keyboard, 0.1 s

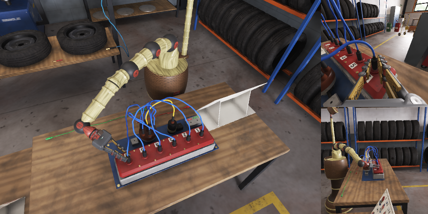R -173 898 446, 83 34 -44, -46 -1 -89, 20. Base. Camera 1059, 1 75 66, 100 -1 0

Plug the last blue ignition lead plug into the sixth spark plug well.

> f3 x20
